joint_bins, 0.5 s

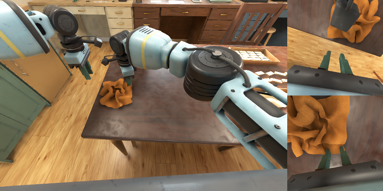R joints 125 -11 -100 39 98 -83 -55, 627 55 22, 1 1 -100, 97 26 1, 28. L joints 134 35 -98 79 98 -89 -46, 613 226 99, 0 0 -100, -100 0 0, 28. Torso joints 289. Base. Head -3 52. Camera 224 -4 423, 61 -3 -79, -5 -100 0

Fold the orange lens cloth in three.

123 126 127 123 125 131 126 65 128 128 128 127 128 128 127 64 128 128 128 128 128 128
